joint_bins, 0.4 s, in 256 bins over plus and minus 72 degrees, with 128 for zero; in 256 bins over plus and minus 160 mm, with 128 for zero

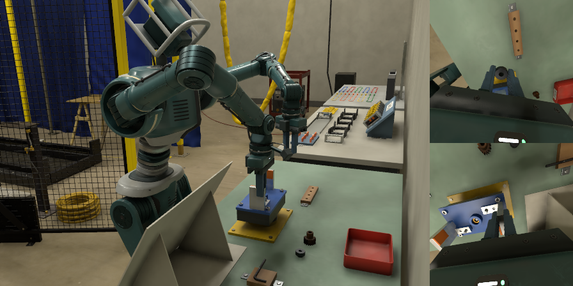R joints 117 18 -133 109 -72 52 -105, 406 -83 968, 0 0 -100, -1 -100 0, 11. L joints 113 52 -119 115 98 -74 121, 412 227 1013, 0 -1 -100, 89 -45 0, 25. Torso joints 455. Base. Camera 755 -1127 1434, -41 87 -27, 91 42 -3

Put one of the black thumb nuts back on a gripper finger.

126 129 130 128 127 130 128 82 126 119 131 132 128 130 140 0 128 128 128 128
